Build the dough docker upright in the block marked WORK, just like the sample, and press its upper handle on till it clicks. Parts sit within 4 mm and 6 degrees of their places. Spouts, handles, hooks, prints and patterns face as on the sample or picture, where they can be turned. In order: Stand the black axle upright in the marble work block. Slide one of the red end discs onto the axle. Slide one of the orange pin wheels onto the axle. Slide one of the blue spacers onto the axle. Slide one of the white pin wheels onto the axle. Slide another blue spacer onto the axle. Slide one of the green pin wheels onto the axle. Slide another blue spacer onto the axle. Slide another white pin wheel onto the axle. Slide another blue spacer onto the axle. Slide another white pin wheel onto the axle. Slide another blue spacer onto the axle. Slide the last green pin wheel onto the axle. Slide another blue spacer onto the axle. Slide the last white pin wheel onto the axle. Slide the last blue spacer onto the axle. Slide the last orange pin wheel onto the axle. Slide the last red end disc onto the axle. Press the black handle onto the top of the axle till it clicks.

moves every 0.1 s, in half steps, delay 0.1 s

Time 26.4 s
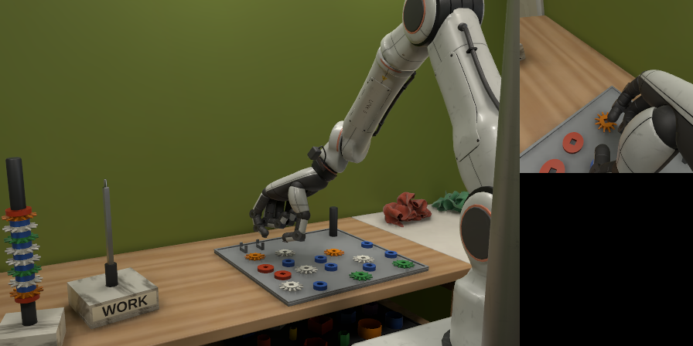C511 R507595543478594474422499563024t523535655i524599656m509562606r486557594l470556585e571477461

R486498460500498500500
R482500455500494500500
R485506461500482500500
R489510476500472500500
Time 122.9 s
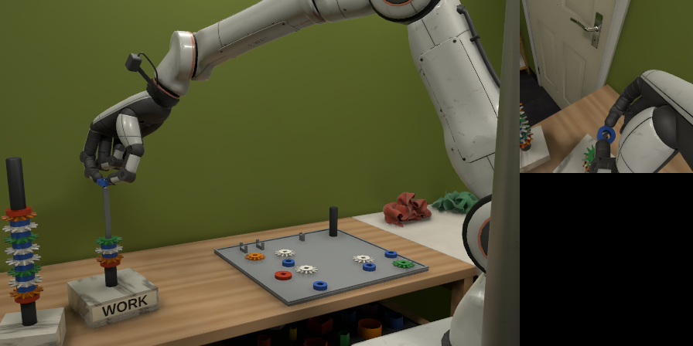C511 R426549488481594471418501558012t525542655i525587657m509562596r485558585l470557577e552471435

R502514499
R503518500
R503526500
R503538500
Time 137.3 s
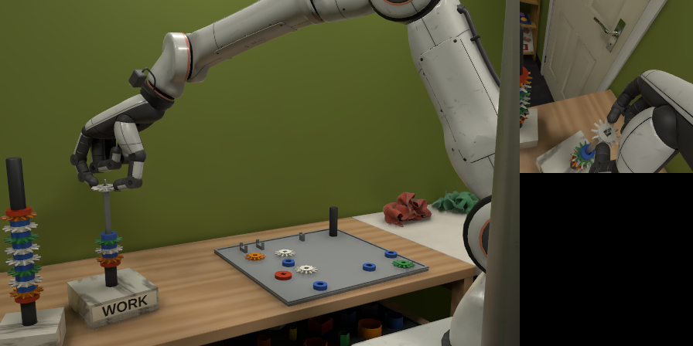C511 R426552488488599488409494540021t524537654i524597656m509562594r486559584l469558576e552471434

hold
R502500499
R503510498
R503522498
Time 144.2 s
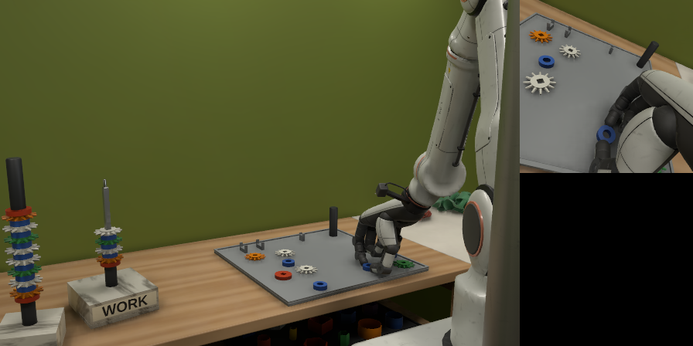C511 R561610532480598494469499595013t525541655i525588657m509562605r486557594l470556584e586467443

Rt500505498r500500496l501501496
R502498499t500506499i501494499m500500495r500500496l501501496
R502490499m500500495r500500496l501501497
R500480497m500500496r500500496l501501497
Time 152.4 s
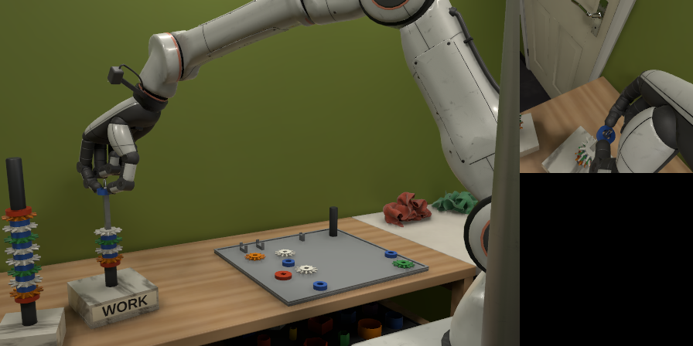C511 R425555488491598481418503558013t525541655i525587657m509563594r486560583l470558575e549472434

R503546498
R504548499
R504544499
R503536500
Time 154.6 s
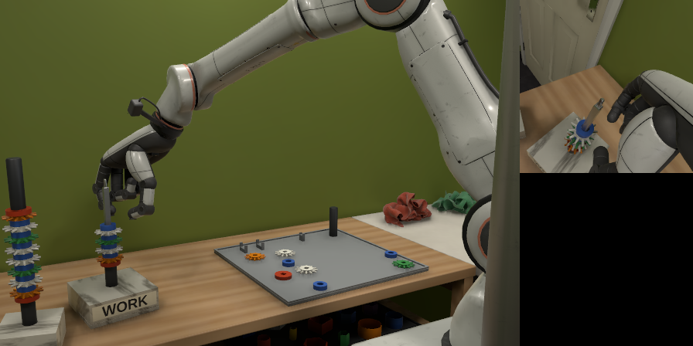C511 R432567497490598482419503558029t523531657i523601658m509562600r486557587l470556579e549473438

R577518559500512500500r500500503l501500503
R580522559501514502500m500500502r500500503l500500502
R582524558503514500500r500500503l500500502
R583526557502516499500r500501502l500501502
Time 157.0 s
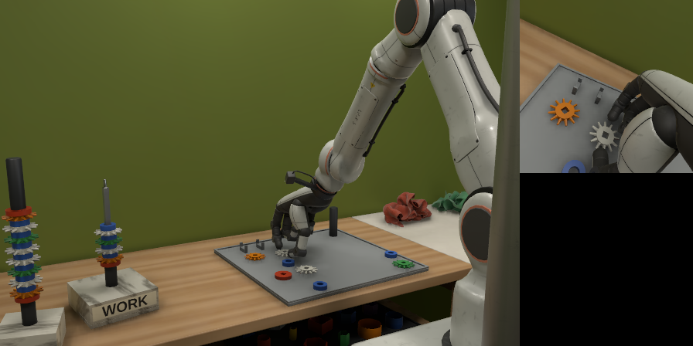C511 R514608557480598493460499592031t523530658i523603659m509562605r486557594l470555585e568478461

hold
hold
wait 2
R499498498
hold
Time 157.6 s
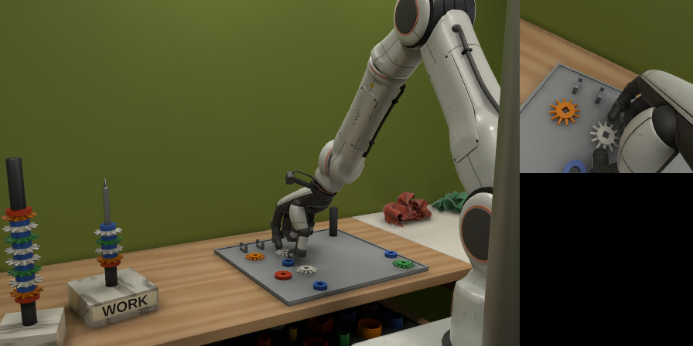C511 R514608557480598492460499592031t523530658i523603659m509562605r486557594l470555585e568478461

hold
hold
R500506497t501505497i501495497
R502512499
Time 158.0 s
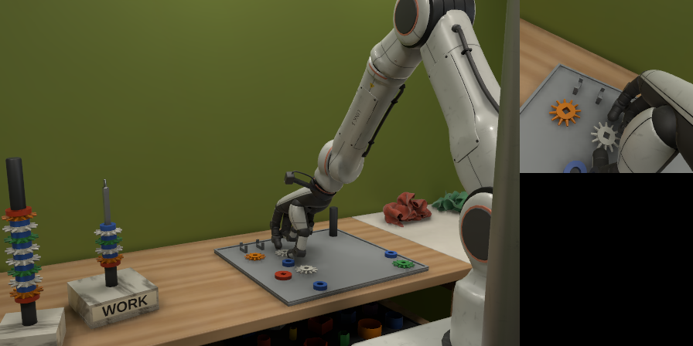C511 R513608557480598493460499592030t523530658i523603659m509562605r486557594l470555585e568478461

R502510499
Rt499498501i500495500
Rt498499502i500498500m500500499
Rt499501501i501497499m500500497r500500497l500501497
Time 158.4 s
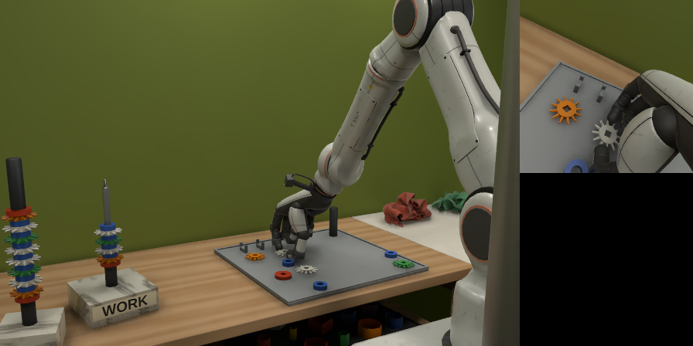C511 R513610557480598492460499592025t524533655i524597657m509562605r486557594l470555585e568478462

Rt499502501m500499495r500500496l501500496
R502502499t500505499i501495499m500500495r500500496l501501496
R502494499t500504499m500500495r500500496l501501496
R502484499r500501496
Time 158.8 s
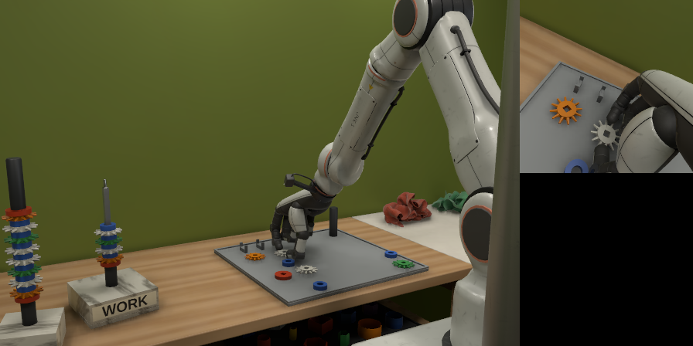C511 R513610557480598492460499592023t524534655i524595656m509561600r486557589l470556580e568478462

R502470499t500504499i500496499m500501497l500501497
R502460499m500501497r499501497
R502466499t500503499i500497499r499501498
R500476500
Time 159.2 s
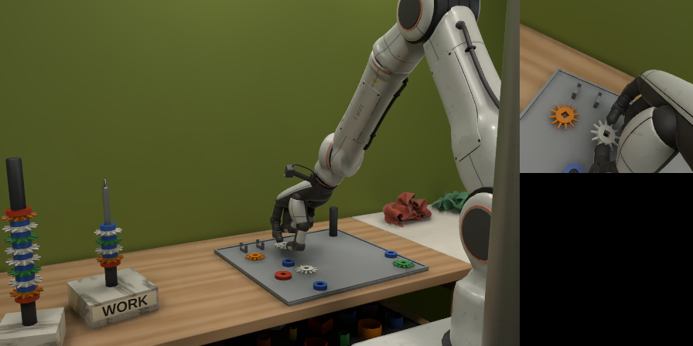C511 R513603557480598493460499592022t524535655i524595656m509562595r486558585l470558577e569476459

R502488499
R502494499
hold
hold
R491482492
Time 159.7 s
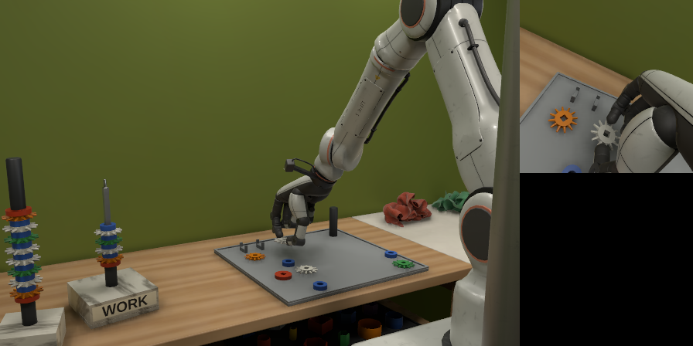C511 R513601557480598492460499592022t524535655i524595656m509562595r486558585l469558577e569475457

R482466484i501496499r500501499
R469456474502498499500m500500499l500500499
R459456464t500504499m500500498r500501498
R443448453500496500500
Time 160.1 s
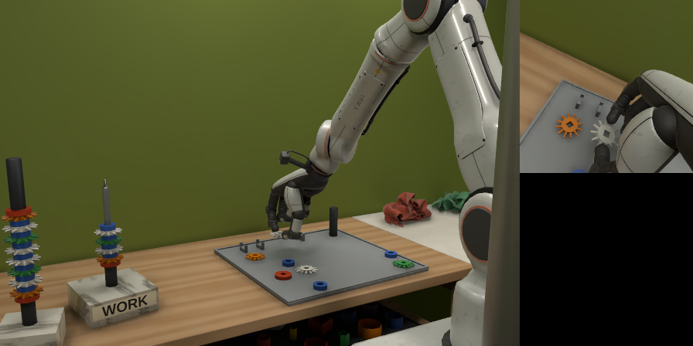C511 R510596554481598493460499592023t524535655i524595656m509562595r486559584l469558576e569473453

R435444447502494499500
R428442442502492499500m500500501r500500501l501500500
R427444440499492498500m500500502l501500501
R424442440499492498500
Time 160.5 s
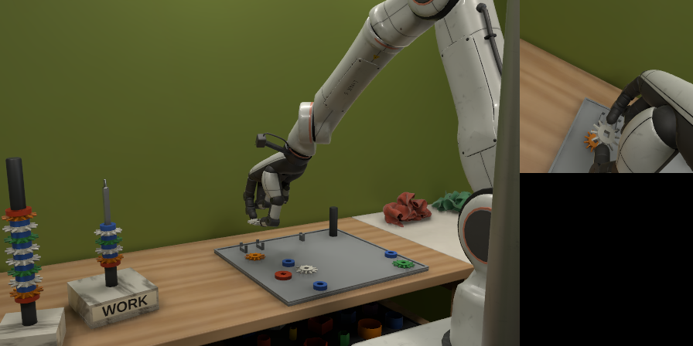C511 R495584543482598494456498590022t524535655i524595657m509562593r486559583l469558576e568468442

R427444440502494499500m500500502r500500501
R427446440502492499500
R424444440500492500500
R424444440500492500500
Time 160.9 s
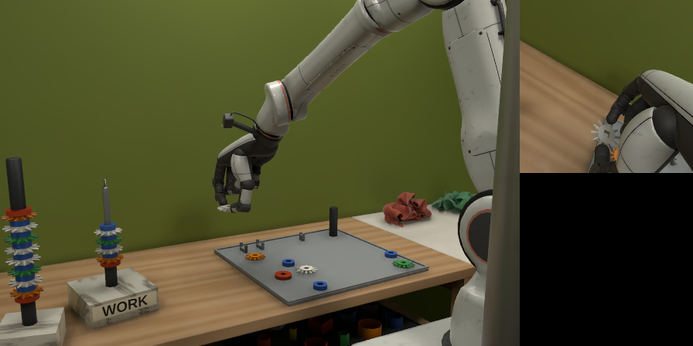C511 R481574531483598494452497588022t524535655i524595657m509562596r486559584l469558577e568466434

R425444437500492500500
R426446439502492499500
R424446440502492499500
R424446440500492500500
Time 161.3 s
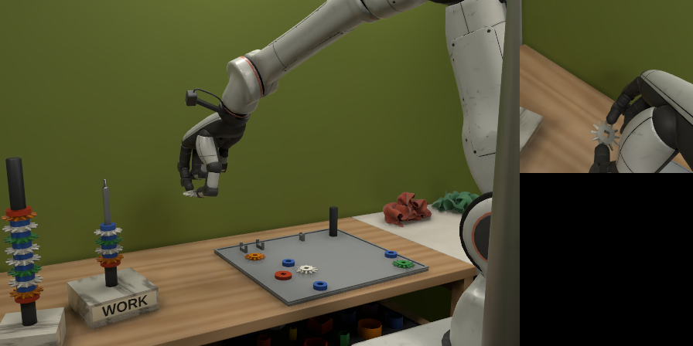C511 R464562518485599494447497585022t524535655i524595657m509562596r486559585l469558577e566465429

R427450440500492500500
R430454441500494500500
R433458444500494500500
R443468453
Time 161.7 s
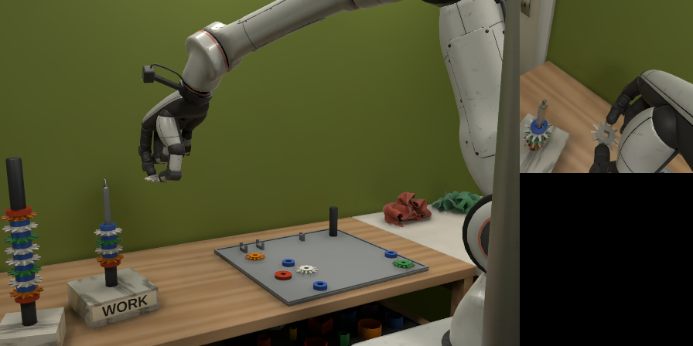C511 R445550503487599494443497582022t524535655i524595657m509562596r486559585l469558577e562466428

R456478464
R466488470500498503500
R475494479
R489498489
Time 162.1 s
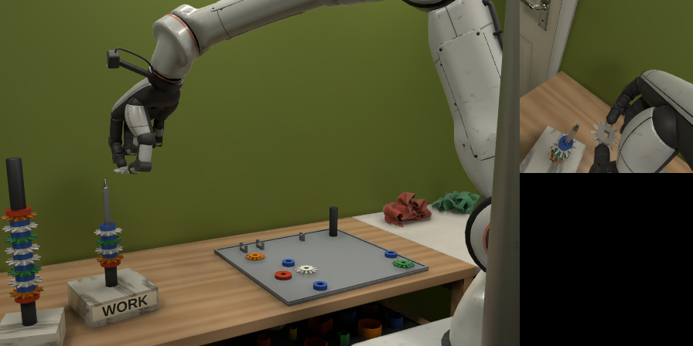C511 R434544494487599494441497581022t524535655i524595657m509562596r486559585l469558577e557467427

Rm500500499
Rt500503499m500500498r500500499
Rl501500499
hold
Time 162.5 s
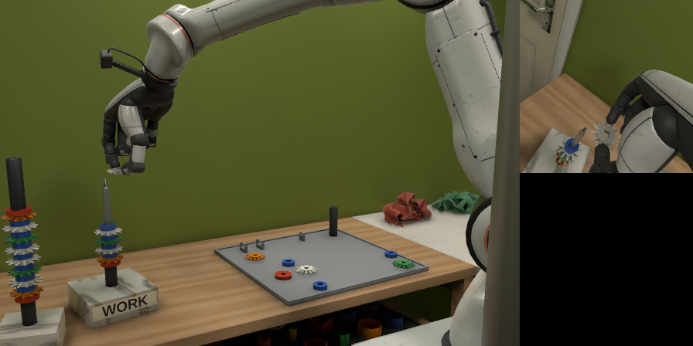C511 R432544493486599494441496580022t524535655i524595657m509562595r486559585l469558577e556468427

hold
hold
R504498499
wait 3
R494498492500502500500
R483498485
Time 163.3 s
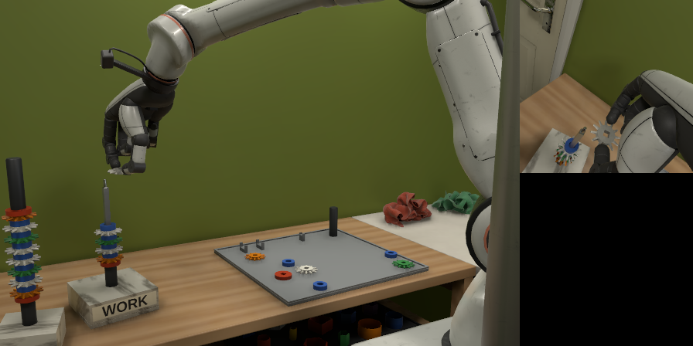C511 R433545493486599494441496580023t524535655i524595657m509562594r486559584l470558576e556467427

R477500480498502501500
R476500483498502501500
R482500484
R491502489
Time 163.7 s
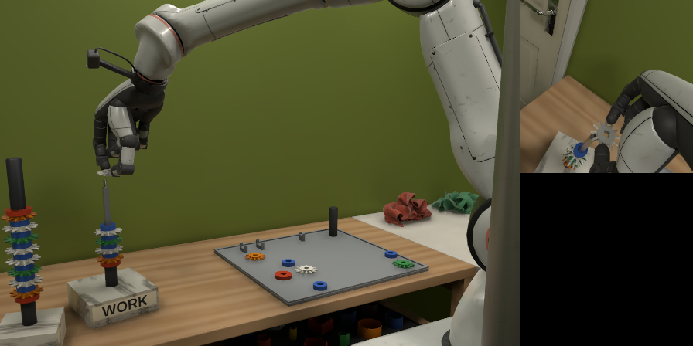C511 R428545490486599494442497581023t524535655i524595657m509562594r486559584l470558576e553469427

R496506495
R502510499
R504512499
R504512499
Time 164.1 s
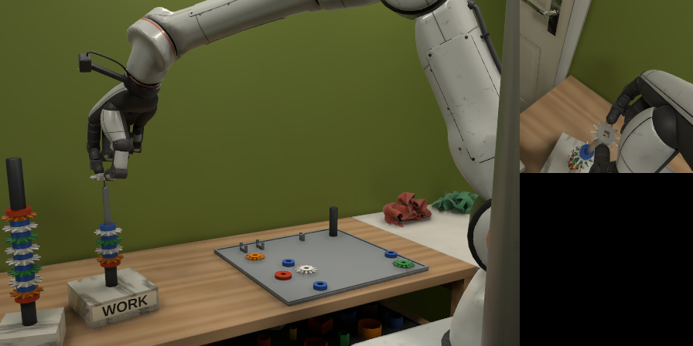C511 R426547488486599493442497582023t524535655i524595657m509562594r486559584l470558576e552469427

R502514499
R503514500
R503514500
R501510502
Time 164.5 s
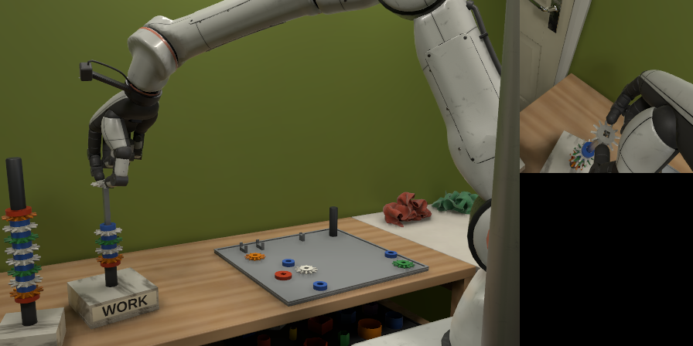C511 R426550488486599493442497582023t524535655i524595657m509562594r486559584l470558576e551469427

R501506502
hold
hold
hold
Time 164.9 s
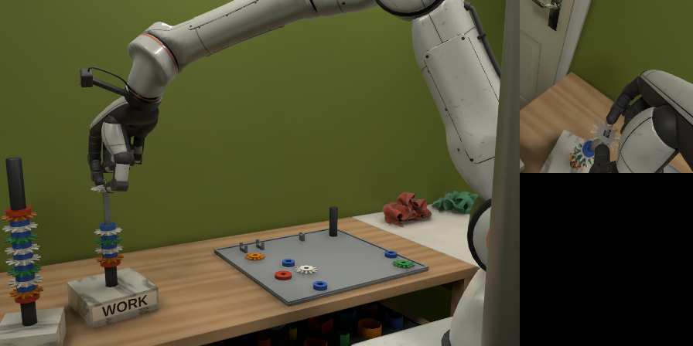C511 R426552489486599493442497581023t524535655i524595657m509562594r486559584l470558576e551470428

R503510498
R503526498
R502542499
R503550500
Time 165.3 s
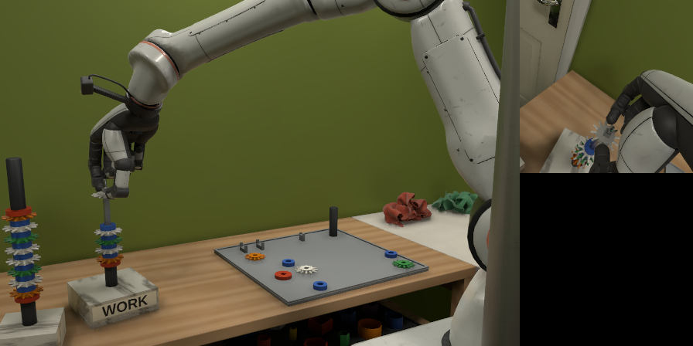C511 R426555488486599493442497582023t524535655i524595657m509562594r486559584l470558576e550470428

R504550499
R504542499
R502528499
R503520498
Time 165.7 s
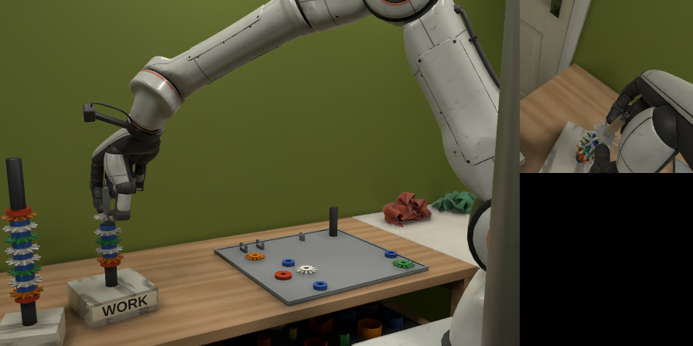C511 R426567488486599493442497581023t524535655i524595657m509562594r486559584l470558576e548471429

hold
R503500500
R503498500
hold
Ri500497499
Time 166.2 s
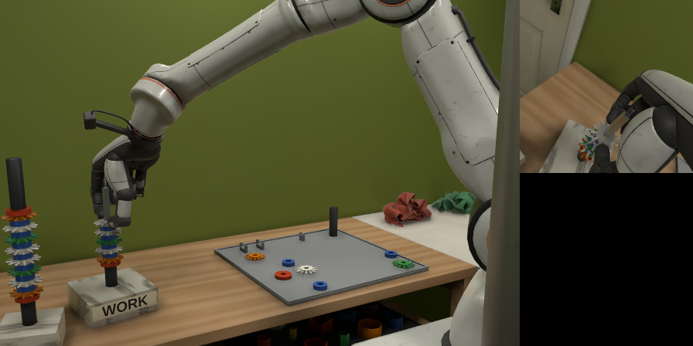C511 R426569488486599493442497582022t524535655i524595656m509562594r486559584l470558576e547472429

Rt500502500i500499500m500500503r500500502l501500502
R502496499t500499501i499504501m500499507r499501505l501499506
R502494499t500496501i499507501m500499510r499499506l500499504
R504494499t499496501i499507501m500500508r500500505
R511488504r500500503l500500502
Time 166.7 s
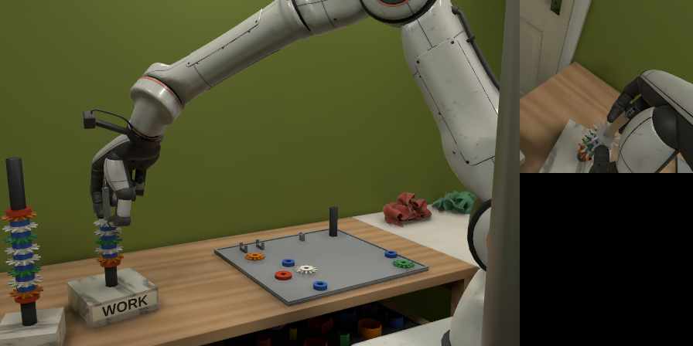C511 R425568488486599493442497582027t523533656i523600657m509561603r486559589l470557581e547472429

R520482512r500500503
R532480521r500499502l500500502
R544484526l500499502
R559492533r500499501
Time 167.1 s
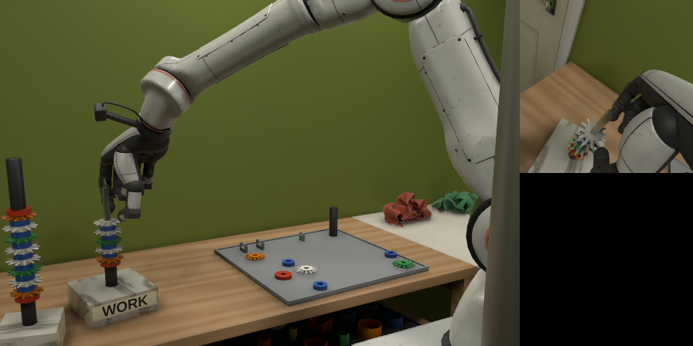C511 R430565492486599494442497582030t523531656i523602658m509562605r486558593l469556583e550470429

R571498538r500499501l501499501
R586506541l501500501
R593512541
R595516540498502501500
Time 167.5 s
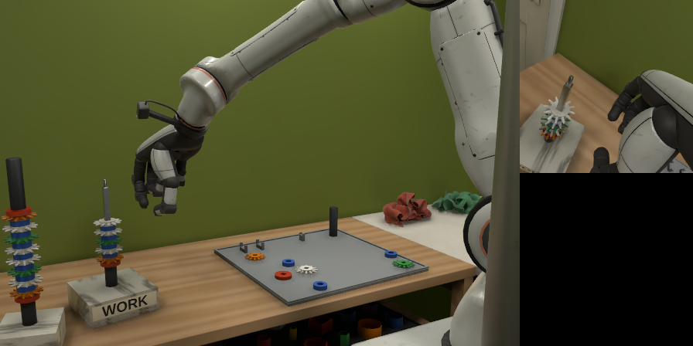C511 R447566500485599494442497581030t523531656i523602658m509562605r486557594l470555584e559467429

R597518538
R598518537499502498500
R597518538
R598518540499502498500
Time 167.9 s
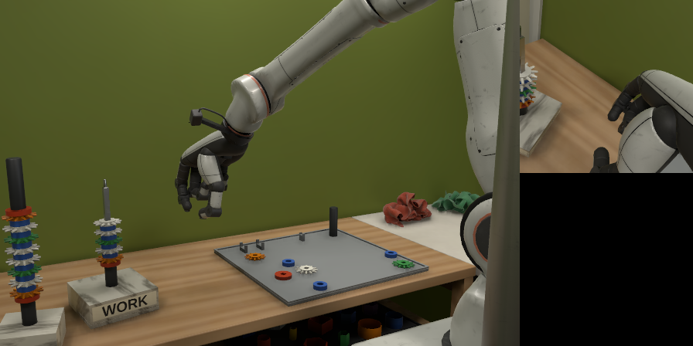C511 R468570509485599493443497582030t523531656i523602658m509562605r486557594l470556585e568464427

R598520537
R597520536500500500500
R595520537500500500500
R599520539499502498500
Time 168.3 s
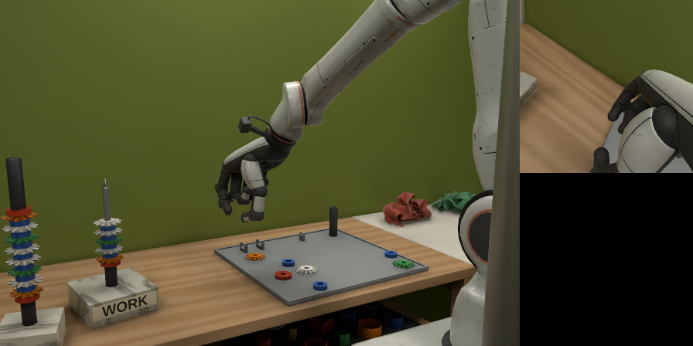C511 R486574516484598493444497583030t523531656i523602658m509562605r486557594l470556585e575463425

R597520538499502498500
R598522537
R598522537499500498500
R598522537497502500500
